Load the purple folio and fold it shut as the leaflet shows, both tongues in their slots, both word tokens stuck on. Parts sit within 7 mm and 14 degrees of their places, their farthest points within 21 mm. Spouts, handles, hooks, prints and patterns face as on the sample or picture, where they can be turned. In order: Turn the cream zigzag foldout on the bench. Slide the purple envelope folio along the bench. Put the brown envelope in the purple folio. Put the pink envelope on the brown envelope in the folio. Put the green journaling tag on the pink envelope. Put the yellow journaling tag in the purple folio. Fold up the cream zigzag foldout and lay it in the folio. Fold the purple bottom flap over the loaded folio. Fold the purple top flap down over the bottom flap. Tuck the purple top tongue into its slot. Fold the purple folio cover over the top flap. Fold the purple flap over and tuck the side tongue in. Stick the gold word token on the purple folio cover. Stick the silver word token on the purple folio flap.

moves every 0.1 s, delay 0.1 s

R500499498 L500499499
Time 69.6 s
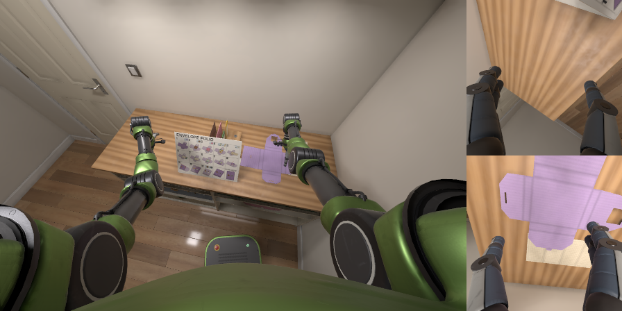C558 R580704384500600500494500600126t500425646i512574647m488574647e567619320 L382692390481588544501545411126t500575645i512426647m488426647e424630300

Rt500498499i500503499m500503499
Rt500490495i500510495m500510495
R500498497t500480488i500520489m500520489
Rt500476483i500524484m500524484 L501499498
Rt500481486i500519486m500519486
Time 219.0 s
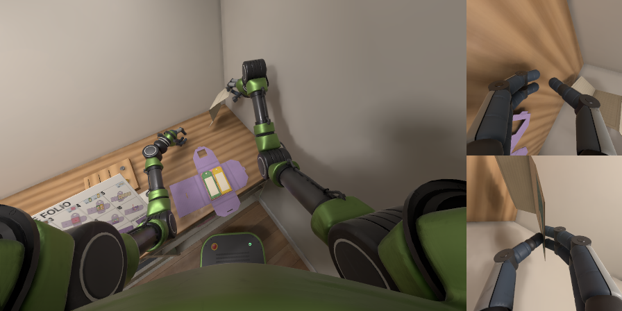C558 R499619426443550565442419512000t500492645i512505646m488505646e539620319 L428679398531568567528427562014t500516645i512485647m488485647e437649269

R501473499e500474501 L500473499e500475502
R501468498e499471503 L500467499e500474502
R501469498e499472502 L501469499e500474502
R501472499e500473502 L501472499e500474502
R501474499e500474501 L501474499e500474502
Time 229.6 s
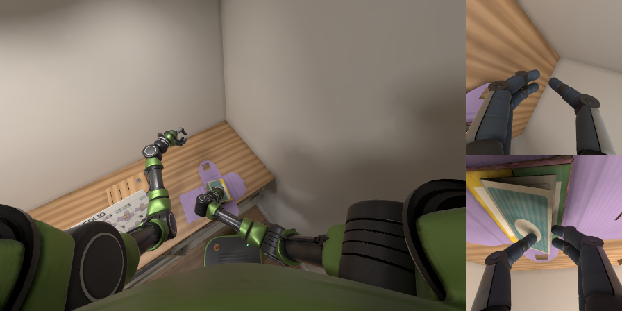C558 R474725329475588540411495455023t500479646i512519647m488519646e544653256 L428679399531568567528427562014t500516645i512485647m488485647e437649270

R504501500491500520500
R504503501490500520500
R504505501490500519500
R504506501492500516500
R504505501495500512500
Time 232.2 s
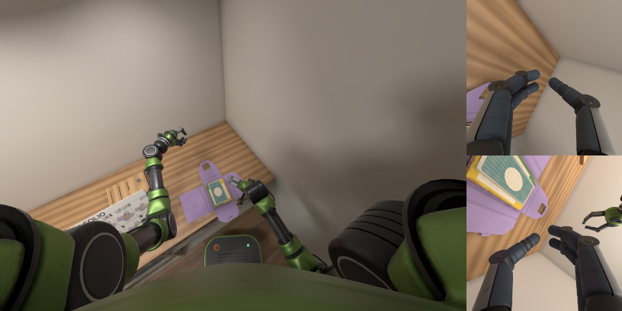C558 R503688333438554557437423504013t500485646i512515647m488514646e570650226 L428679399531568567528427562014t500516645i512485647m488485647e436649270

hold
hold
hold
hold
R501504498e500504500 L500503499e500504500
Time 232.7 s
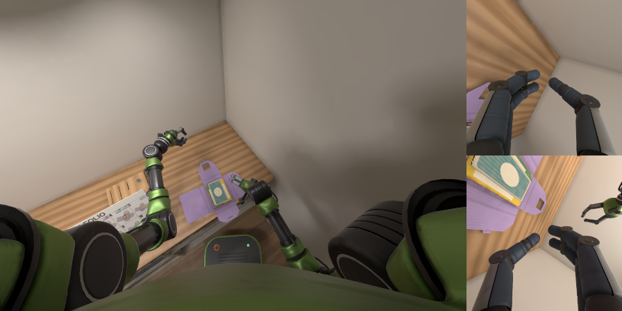C558 R504687333438553558438422505013t500485646i512515647m488514646e570650226 L428679399531568567528427562014t500516645i512485647m488485647e436649270

R501511498e500511500 L500510499e500511500
R501520499e500519500 L500519499e500519500
R500527499e500524500 L501526499e500524500
R500531500e500526500 L501531499e500526501
R500529499e500526500 L501529499e500526501
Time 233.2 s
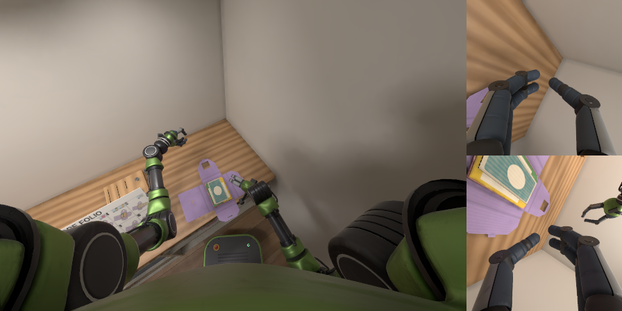C558 R504688333438553558438422505013t500485646i512515647m488514646e570650226 L428680399531568567528427562014t500516645i512485647m488485647e436649270

R500526499e500526500 L500525499e500526501
R500524499e500526500 L500524499e500526500
R501524499e499526500 L500524499e500526500
R501525499e499526500 L500525499e500526500
R500526499e500526500 L500525499e500526500
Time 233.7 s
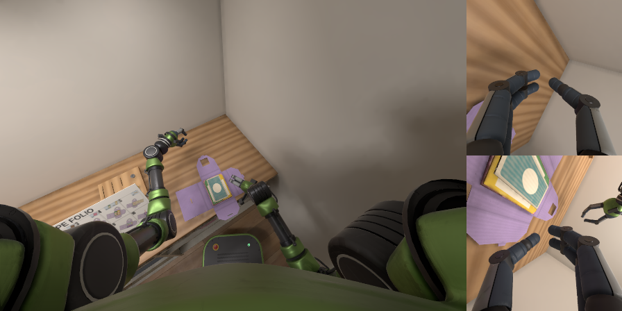C558 R504688333438553558438422505013t500485646i512515647m488514646e570649226 L428681399531568567528427562014t500516645i512485647m488485647e436648270

R500523499e500526501 L500522499e500526500
R500516499e499524501 L501516499e500523500
hold
L501502499
hold
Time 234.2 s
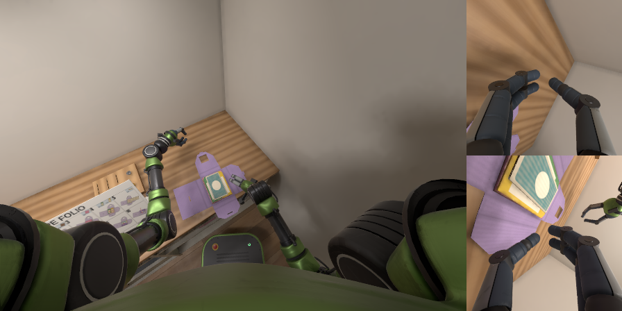C558 R504687333438553558438422505013t500485646i512515647m488514646e570650226 L428679399531568567528427562014t500516645i512485647m488485647e436649270

hold
R506509494498501500500 L505499501501503509500t500502500i500498500m500499500
R512517488495503499500 L510499502502507518500t500503500i500497500m500497500
R516522484494504499500 L514498503503511525500
R516521484494503499500 L516498503503513528500m500498500
R511514489 L516499502504513529500
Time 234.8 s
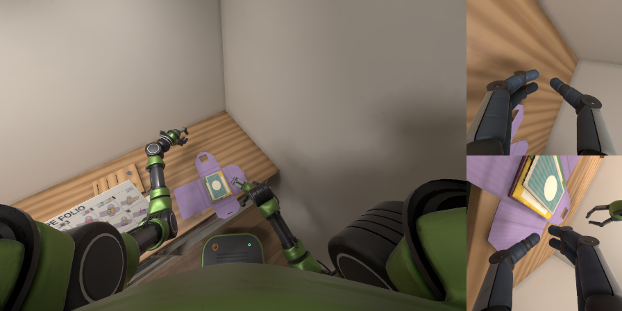C558 R508692329441556557437423511013t500485646i512515647m488514646e571649222 L431679400522572566548433557019t500519645i512482647m488482647e438649271

R505507494498501500500 L516499500504513530500
L516500498504514530500
L516500497504514530500
L515501495504514530500
L515501493503514529500
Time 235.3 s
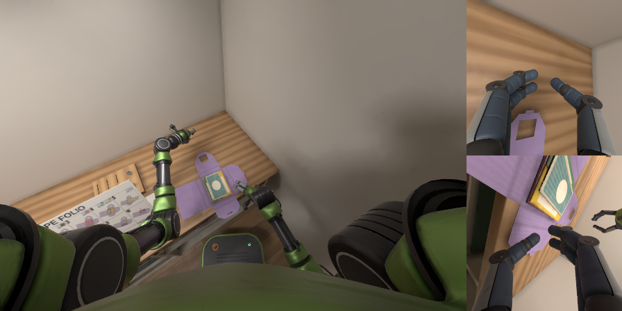C558 R510695327441558557437423514013t500485646i512515647m488514646e571648221 L438679400502573568583461540020t500519645i512482647m488482647e441649271

L515501491503514529500
L516501489503515529500
L516502487503515529500
L515501486503516529500
L515501484503516528500
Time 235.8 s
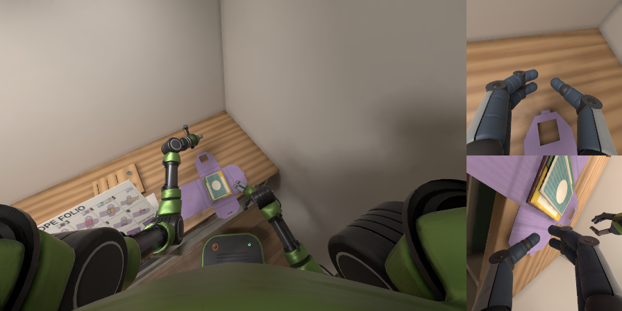C558 R509695327441558557437423514013t500485646i512515647m488514646e571648221 L444680396485567573598502518020t500519645i512482647m488482647e444651266

L516502482503516528500
L516502481502517528500
L516502479502517528500
L516501478502518528500
L517502476502518528500
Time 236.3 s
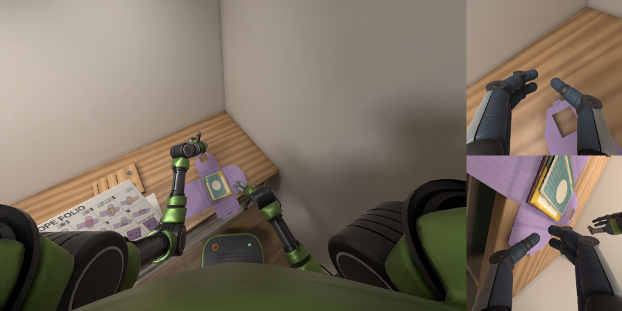C558 R509695327441558557437423514013t500485646i512515647m488514646e571648221 L451680389478556580590543494020t500519645i512482647m488482647e447652258

L517502475501518527500
L517502473501518527500
L517502472500519527500
L517502471500519527500
L517502470500519526500
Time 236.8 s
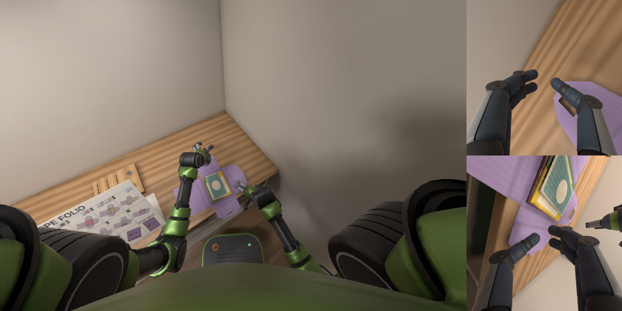C558 R509695327441558557437423514013t500485646i512515647m488514646e571648222 L458681379480546586564573475020t500519645i512482647m488482647e447653250

L516502469500519526500
L516502468499520526500
L516502467499520526500
L516502466499521526500
L515502467499520524500
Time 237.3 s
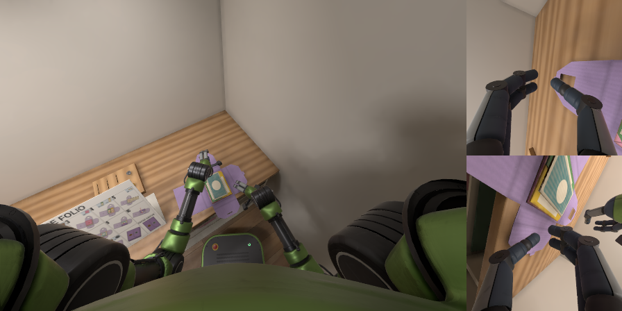C558 R509695328441558557437423514013t500485646i512515647m488514646e571648222 L466682364491541591516591461020t500519645i512482647m488482647e444654237

L510501477499514516500
hold
L501500497500502503500
hold
L500500499500500500500
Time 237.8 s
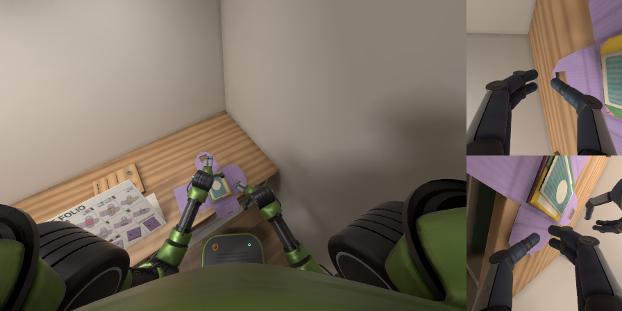C558 R509695328441558557437423514013t500485646i512515647m488514646e571648222 L469683357498540591492591459020t500519645i512482647m488482647e443653233

L501500497500501501500
L505500487499507508500
L509501476499514516500
L512502469499519522500
L513502466498521524500
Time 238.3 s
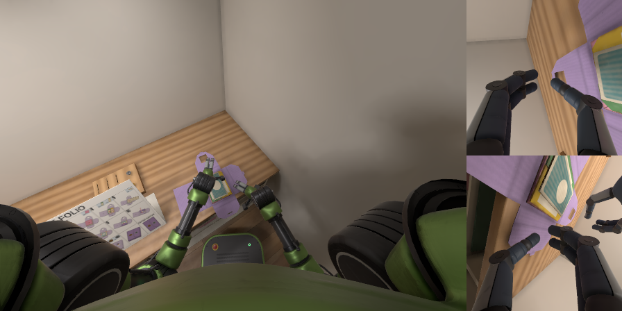C558 R509695327441558557437423514013t500485646i512515647m488514646e571648222 L472683352502541591477589460020t500519645i512482647m488482647e440652228

L512503465498522525500
L512503466498522525500
L511503466498522525500
L511502467498522524500
L510503467498523524500
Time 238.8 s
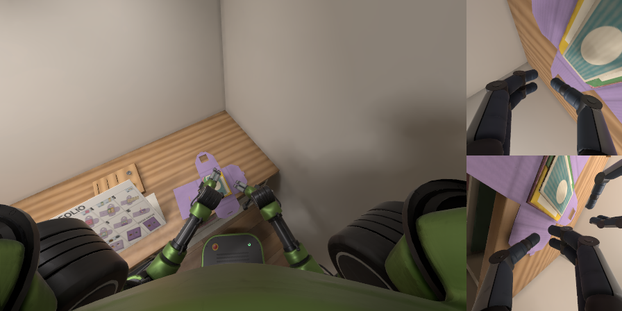C558 R509695328441558557437423514013t500485646i512515647m488514646e571648222 L477685337515548586435571473020t500519645i512482647m488482647e432650222

L510503468499523523500
L510503469499523523500
L510503470499523524500
L510503471500523524500
L510504472500523523500
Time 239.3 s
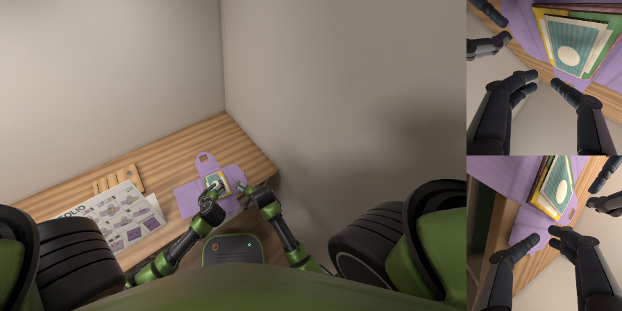C558 R509695328441558557437423514013t500485646i512515647m488514646e571648222 L482686325525556579411545496020t500519645i512482647m488482647e424648220

L510505472500523523500
L510504473501523523500
L511504474502524523500
L512505475502524523500
L513505476502524522500
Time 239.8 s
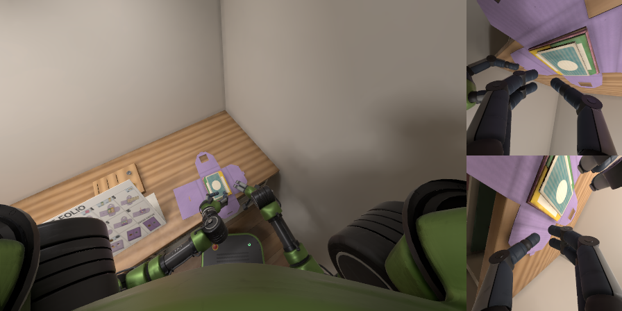C558 R509695328441558557437423514013t500485646i512515647m488514646e571648222 L487689311530566569406507534020t500519645i512482647m488482647e412645224

L514506476503524522500
L516506476504525522500
L517507475504525521500
L519507475505525521500
L519507475506524520500
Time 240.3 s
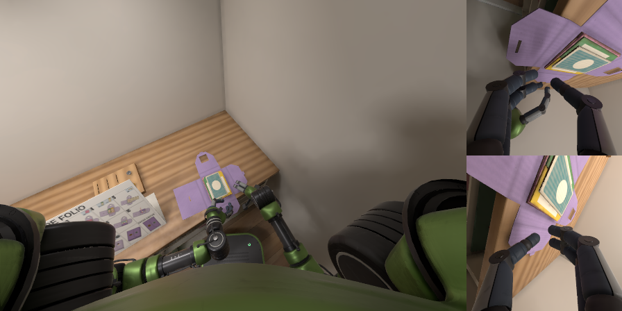C558 R509695328441558557437423514013t500485646i512515647m488514646e571648222 L494692301530573561428476565020t500519645i512482647m488482647e407645233

L519507478506522518500
L516506481504519515500
L511504487503513510500
L506502492501508505500
L503501496501503502500
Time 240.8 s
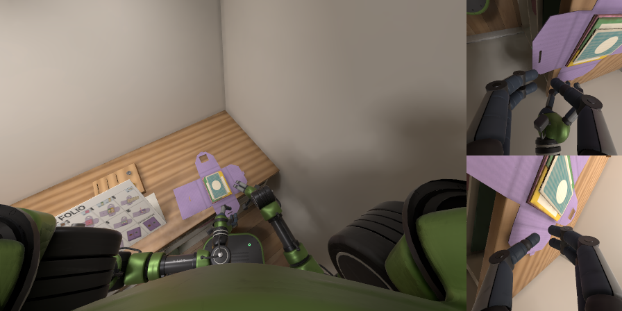C558 R509695328441558557437423514013t500485646i512515647m488514646e571648222 L500694292529576558456457579020t500519645i512482647m488482647e407645241

hold
hold
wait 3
L499500500
hold
hold
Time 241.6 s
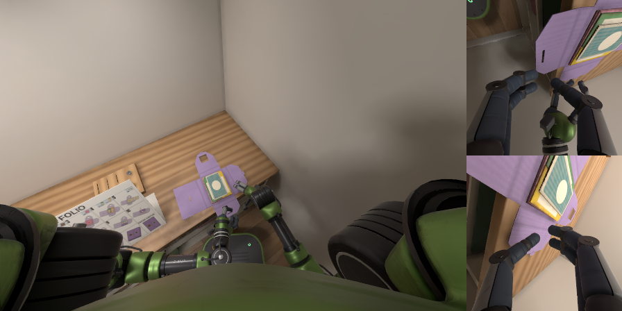C558 R509695328441558557437423514013t500485646i512515647m488514646e571648222 L501694292529576558458456579020t500519645i512482647m488482647e407645241

L500500500
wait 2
R501507500 L500508500
R501515500 L499515500
R500518500 L498520501
R500517500 L498519501
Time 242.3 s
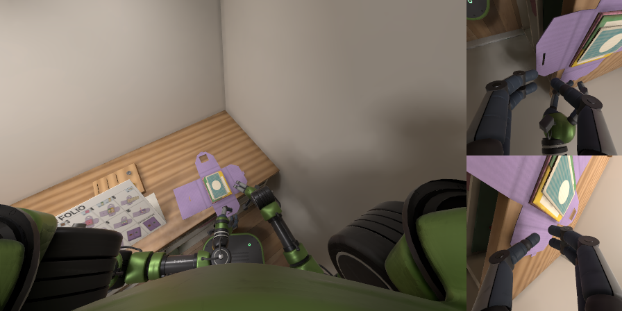C558 R510698328441558557437423514013t500485646i512515647m488514646e571649222 L500698292530576558458456579020t500519645i512482647m488482647e407645241

R500513500 L497514504
R500511500 L496506506
L496495506
R500503500 L496486506
L496477508502501501500i500501500
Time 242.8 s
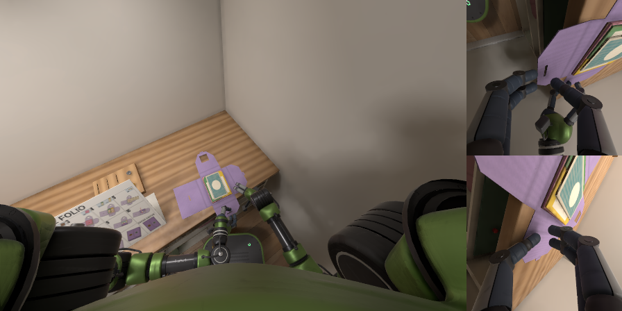C558 R510703328441558557438423514011t500486645i512515647m488514646e571649222 L499701294530576558458456579020t500519645i512481647m488482647e407645238

L495473511504500502500
R500501499 L493471514507500504500
Rt500497501 L491473517510500505500i500502500
L489477520512500506500
Rt500496501 L488483523513500507500i500501500
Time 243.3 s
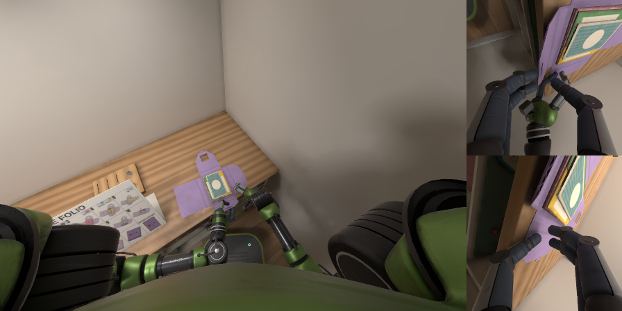C558 R510703328441558557437423514010t500487645i512515647m488514646e571649222 L496689300526572564461447575020t500519645i512482647m488482647e405644235

L487489526512500506500
Rt500495502 L487495527511500505500
L489501521
Rt500495502 L493505513504500502500
Rt500495502 L497505505
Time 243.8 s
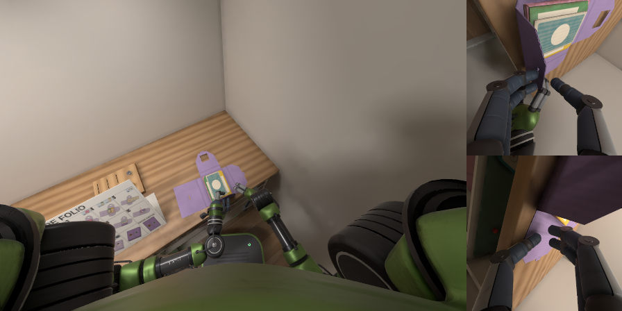C558 R510703328441558557437423514011t500486645i512515647m488514646e571649223 L491686310521564574465434567019t500519645i512482647m488482647e406644228

L499503502
Rt500494502
L500500500
hold
Rt500493502
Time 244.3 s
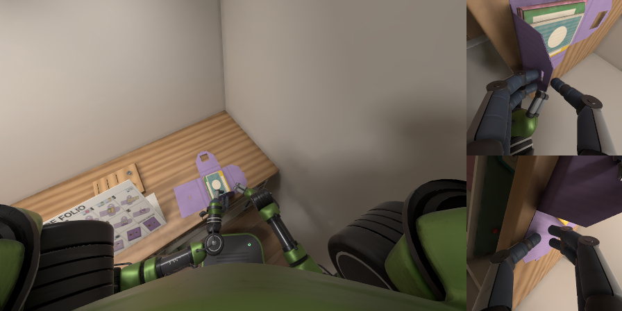C558 R510703328441558557437423514011t500486645i512515647m488514646e571649223 L490687312521563575466433566019t500519645i512482647m488482647e407644227

hold
L500500500499500499500
L499499502493500497500
L498498503487501493500t500497500i500503500m500503500
Rt500492502 L498497503482501491500t500496499i500504499m500503499
L498498502480501490500t500491497i500508498m500507498
L499498502479501489500t500486494i500512496m500511496
